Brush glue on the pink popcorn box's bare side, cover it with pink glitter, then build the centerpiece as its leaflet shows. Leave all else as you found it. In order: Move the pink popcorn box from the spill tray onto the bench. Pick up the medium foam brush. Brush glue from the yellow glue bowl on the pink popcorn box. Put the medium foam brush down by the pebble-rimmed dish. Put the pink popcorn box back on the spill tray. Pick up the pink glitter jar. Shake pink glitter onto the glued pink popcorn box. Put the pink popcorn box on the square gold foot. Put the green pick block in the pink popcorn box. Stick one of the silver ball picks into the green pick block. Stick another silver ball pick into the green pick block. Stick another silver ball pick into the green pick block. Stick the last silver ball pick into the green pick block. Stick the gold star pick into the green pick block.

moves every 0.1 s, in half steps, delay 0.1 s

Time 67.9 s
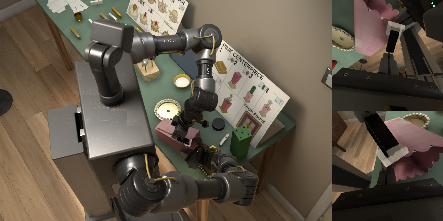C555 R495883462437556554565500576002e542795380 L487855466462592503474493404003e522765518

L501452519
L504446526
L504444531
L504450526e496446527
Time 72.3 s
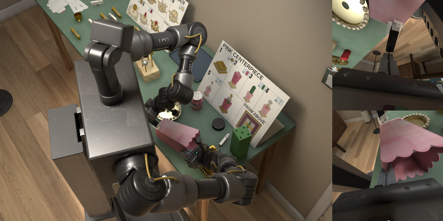C555 R495883462437556554565500576002e542795380 L455863496451585518457494410004e507776534

L492514501483484496500
L499508498490488497500
L507502491497494499500
L517498482500496500500
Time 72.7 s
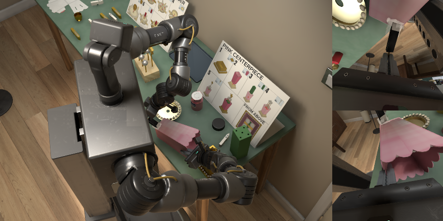C555 R495883462438556554565500576002e542795380 L454864496451587507465488407004e501775543

L526496474500494500500
L531494470498494501500
L533494469498492501500
L533494469497492499500
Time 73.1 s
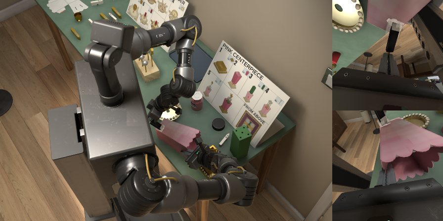C555 R496883461437556554565500576002e542795380 L458863492451587505468487406004e503774541

L536494466497492499500
L535494464498492501500
L535492464498492501500
L535494464497492499500
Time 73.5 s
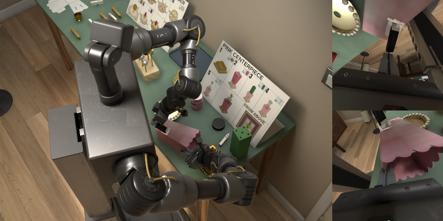C555 R496883461438556554565500576002e542795380 L465861485449586501475486404004e507772537

L534494467497492499500
L534492467500492500500
L534492467500492500500
L535494464498492501500
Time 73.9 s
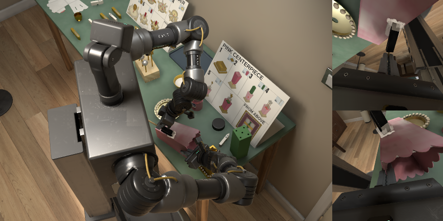C555 R495883462438556554565500576002e542795380 L472860478450586497480485403004e511771533

L533494465498492501500
L533494465497492499500
L532492468498492501500
L533492469
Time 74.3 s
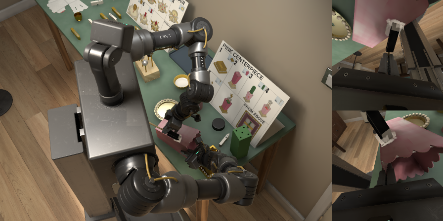C555 R496883462438557554565500576002e542795380 L478858472449586494486485402004e514769529

L535494469
L533494469
L527494476
hold
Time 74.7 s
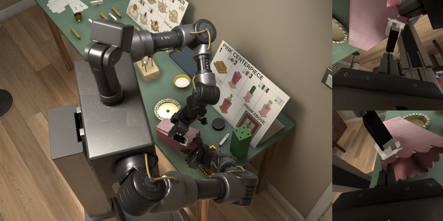C555 R495883462437556554565500576002e542795380 L484857466449586493486484402004e517768524

L503500497
hold
hold
L485488517500502500500
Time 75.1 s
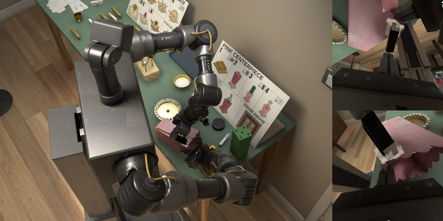C555 R495883462438556554565500576002e542795380 L485856466449586493487484402004e518768524

L472480537500506500500
L452492569502510499500
L440512591502516499500
L430524604502518499500
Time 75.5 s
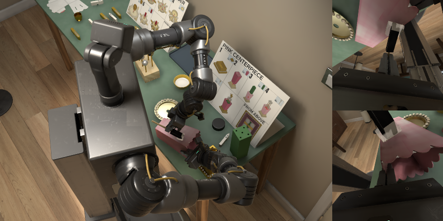C555 R495883462438556554565500576002e542795380 L476855478449586497480485403004e512767533

L430524604503518497500e446504565
L431524601503518497500
L436524593504516498500
L449528572504512498500
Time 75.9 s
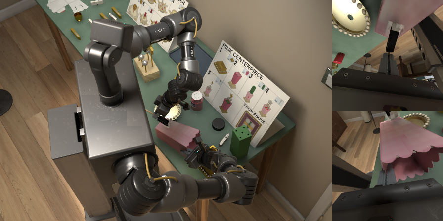C555 R495883462437556554565500576002e542795380 L463861499451587505468487406004e500768547

L470530549502510499500
L487522522
hold
L500502500502500499500
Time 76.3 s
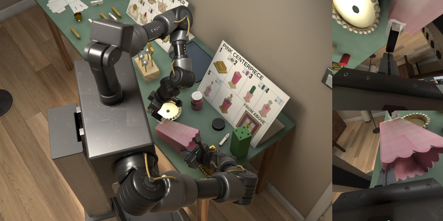C555 R495883462438557554565500576002e542795380 L458865505452587507464487408004e495771550

L500500500
hold
L502500499
L507500495501498502500
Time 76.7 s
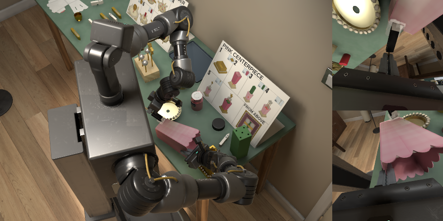C555 R495883462438557554565500576002e542795380 L458865505452587508464488408004e495771550

L513498490501496502500
L520498485500496500500
L527498481497494499500
L533496474497492499500
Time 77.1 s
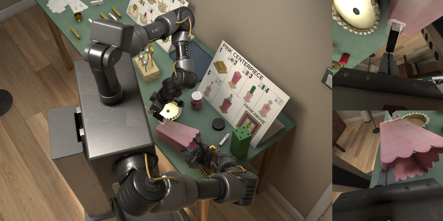C555 R496883461438557554566500575002e542795380 L461864503451587507466488407004e497770548

L538494472497492499500
L539494469497492499500
L539494469497492499500
L539494469497492499500
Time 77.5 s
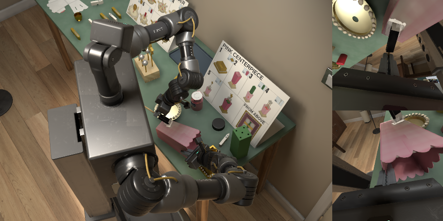C555 R496883461438556554566500575002e542795380 L467863498450587503471487405004e500769546

L540494471497492499500
L539492469497490499500
L537492470497490499500
L538494472497492499500
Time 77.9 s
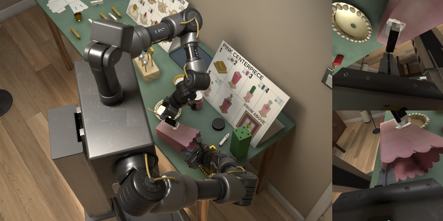C555 R495883462438556554566500576002e542795380 L476861491450586499478486404004e505767542

L536494472498492501500
L537494470498492501500
L537492470497492499500
L538494472497492499500
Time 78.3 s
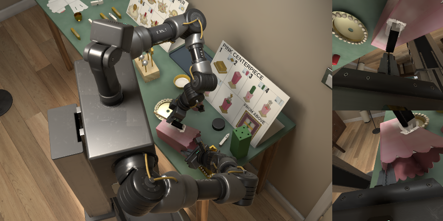C555 R496883462438557554566500575002e542795380 L483859486449586496483485403004e508766539

L536494472497492499500
L537494474
L537492474500498500500
L539492473
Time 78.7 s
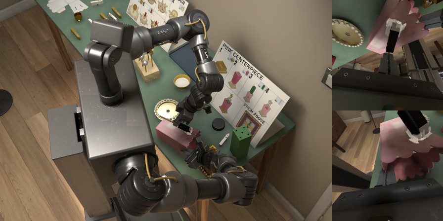C555 R495883462438556554566500575002e542795380 L490858481449586493487484402003e512765535

L529496480500500500500
L513498490
hold
hold
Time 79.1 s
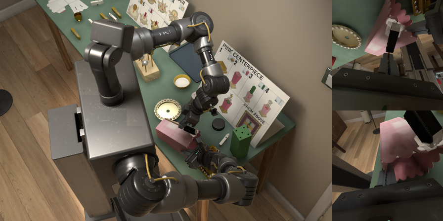C555 R495883462437556554565500576002e542795380 L494857478449586493487484402003e514765532

hold
L482488509500502500500
L460480518500506500500
L429490533502512499500
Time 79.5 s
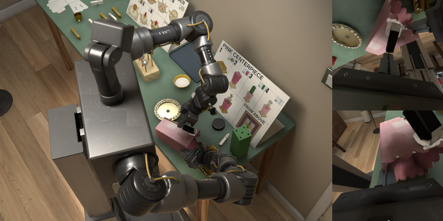C555 R495883462437556554565500576002e542795380 L491855480450586494485484402003e512764534

L404510545504516498500
L389522551504518498500
L389522551502518499500
L393522550502518499500
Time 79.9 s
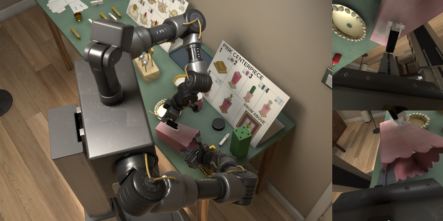C555 R495883462438557554565500576002e542795380 L473858488450587501475486404003e507767539

L398522548502516499500e460534523
L423526533502514499500
L452528520502510499500
L478520509
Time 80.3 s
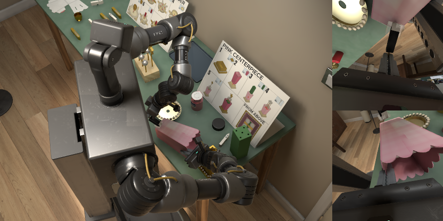C555 R495883462438557554565500576002e542795380 L454864497451587507464488408003e498776544

L493508503
hold
hold
L504500498499498498500
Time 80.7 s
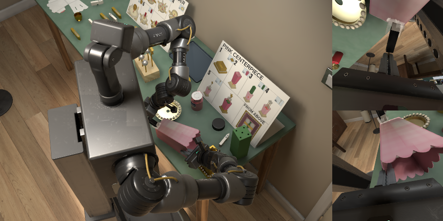C555 R495883462437556554565500576002e542795380 L453865497451587508464488408003e497777545

L509500494
L513500488499498498500
L516500485500496500500
L520498479500494500500
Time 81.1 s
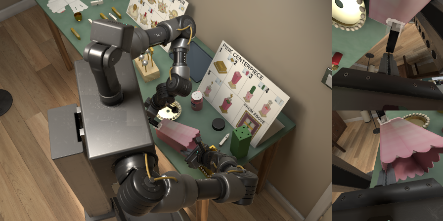C555 R495883462438557554565500576002e542795380 L455865495452587507465488407003e498777544

L526496474498492501500
L530494468498492501500
L534494467498492501500
L534494467498492501500
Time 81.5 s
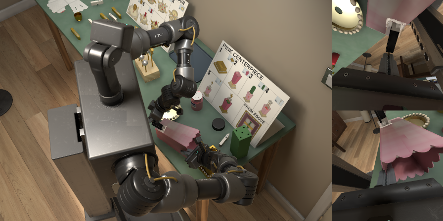C555 R496883462438557554565500576002e542795380 L460864490451587504470487405003e502776540

L534494467497492499500
L531494466497492499500
L532492468498492501500
L532492468498492501500
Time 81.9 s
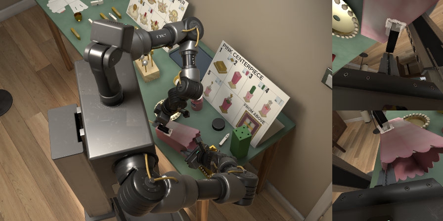C555 R495883462437556554565500576002e542795380 L466862484451587500475486404003e505775538

L532494468498492501500
L532494468498492501500
L532494468498492501500
L532494468498492501500
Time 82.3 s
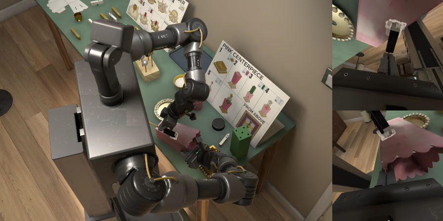C555 R495883462438557554565500576002e542795380 L474861477450586496482485403003e509774533

L532494468498492501500
L534492467497492499500
L533492469
L531492470500498500500
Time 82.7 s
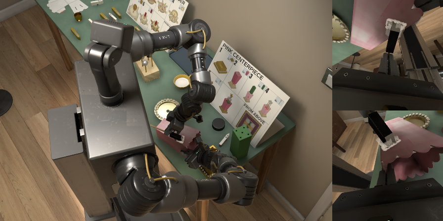C555 R495883462437556554565500576002e542795380 L480859470450586493487484402003e512773530

L531494470
L525496477
L514498488
hold
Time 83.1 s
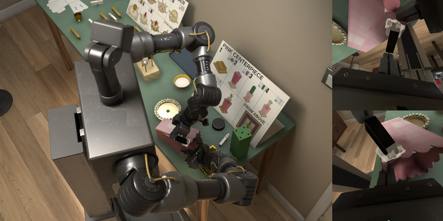C555 R496883461437556554565500576002e542795380 L485858466450586493487484402003e515772526

hold
hold
L486488514501504502500
L470478532503510503500
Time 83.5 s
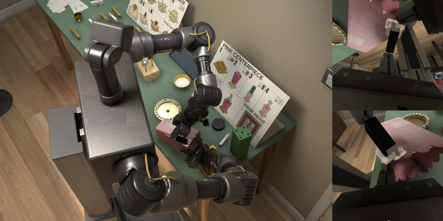C555 R495883462437556554565500576002e542795380 L484857467450586493486484402003e515771526

L445488557508520503500e504476509
L427508575510528504500e502488506
L417518588512532504500e494508507
L415518588513530506500e484526509
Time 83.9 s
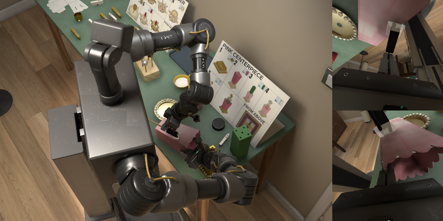C555 R495883462438557554565500576002e542795380 L471858480448585507470490405003e515770528

L417518588513530506500e481532508
L423518583512530504500
L443524562510524503500
L466528538507516501500
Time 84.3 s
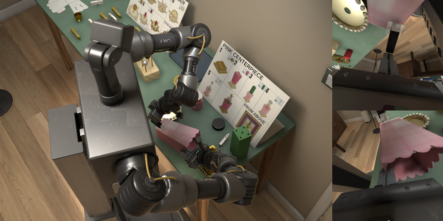C555 R495883462438557554565500576002e542795380 L456862497449582524452496412003e511777529

L486520519
hold
L500500500
hold
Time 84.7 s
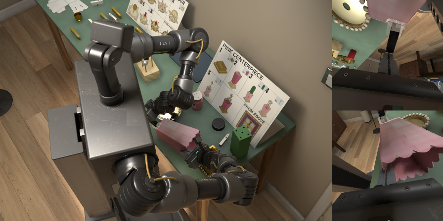C555 R495883462438557554565500576002e542795380 L454864499449582527449497414003e510779529

hold
L501500497
L504500494501498502500
L508500488501496502500
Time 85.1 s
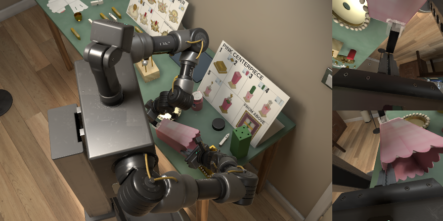C555 R495883462438557554565500576002e542795380 L454864499449581527450497414003e510779528

L514498481500494500500
L524496473499490498500
L534494462497486499500
L541492457496482502500
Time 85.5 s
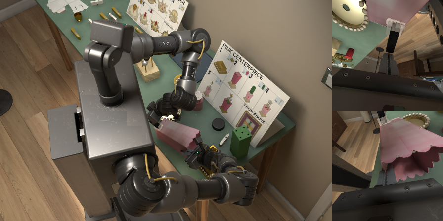C555 R496883461438556554565500576002e542795380 L458863494446581524455497411003e512778527

L544490454496482502500
L545492452496482500500
L545492452495482498500
L545490452496482500500
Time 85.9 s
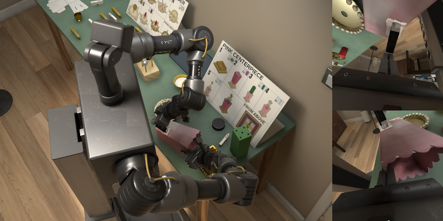C555 R496883461437556554565500576002e542795380 L466861485443580516467495406003e514774525

L543490452496482502500
L543490452496482502500
L544492454496484500500
L543490457498484501500
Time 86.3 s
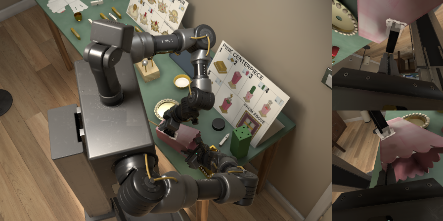C555 R496883462438557554565500576002e542795380 L474859476441580507478492403003e516772523

L543490457498486501500
L543492457497490499500
L544492459
L535492469
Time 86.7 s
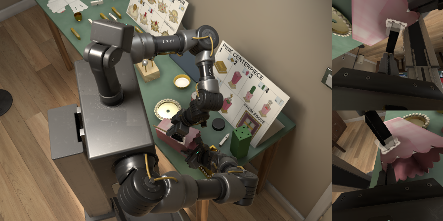C555 R496883462438556554565500576002e542795380 L482857469440580502486492401003e519771520

L521496483
hold
hold
hold
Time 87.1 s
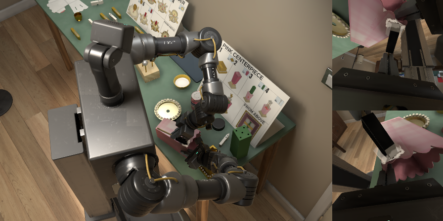C555 R495883462438556554566500576002e542795380 L485856465440580502486492401003e521770516

L488490518500504500500e502480510
L473482539500510500500e504462520
L453492571502518499500
L437510595504526498500
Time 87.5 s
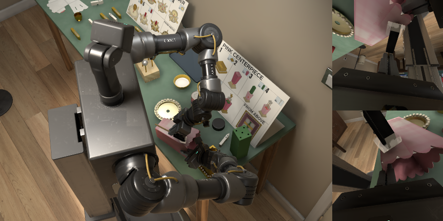C555 R495883462437556554565500576002e542795380 L481854473441580506479492402003e521765520

L431522608503530497500
L432524609503530497500
L433524607505530496500
L437524599505528496500e466520540
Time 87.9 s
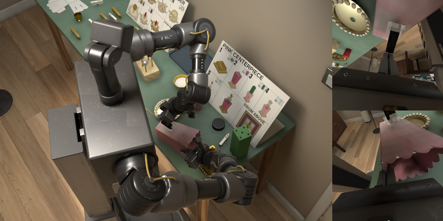C555 R495883462438557554565500576002e542795380 L467859495445581520459495409003e514769530

L454528577504522498500e473520528
L471530551504514498500e479522517
L488522524e489516505
hold
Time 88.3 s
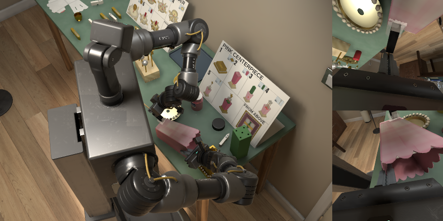C555 R495883462438557554565500576002e542795380 L460865506449582527449497414003e509773534

L500500500
L499500498500500500500
L500500500
hold
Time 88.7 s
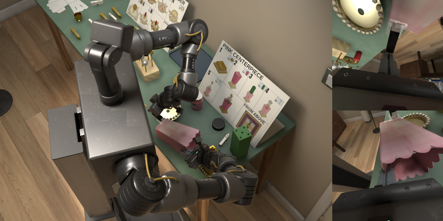C555 R495883462438557554565500576002e542795380 L460865506449582527449497414003e509773534

L502500499
L506498493
L513496488501498502500
L518496486501496502500
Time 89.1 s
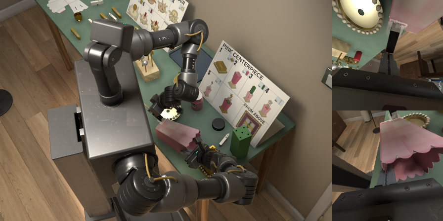C555 R495883462438557554565500576002e542795380 L461864506449582527450497414003e510772533

L525496481500494500500
L534494473498492501500
L542492466498490501500
L547492462497488499500
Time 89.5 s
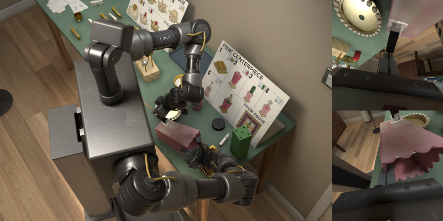C555 R496883462438556554566500576002e542795380 L467863501446581524454496411003e513770531

L547492462497488499500
L547492462497490499500
L546490464499490503500
L548492463498490501500
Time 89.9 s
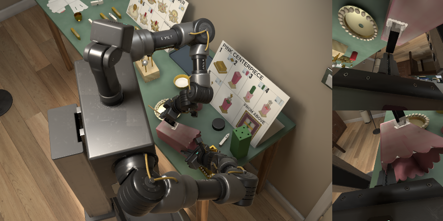C555 R496883461438556554566500575002e542795380 L475861494444581520460496408003e515768528

L550492463497488499500
L550492463497488499500
L550490463496490500500
L548490463497492499500
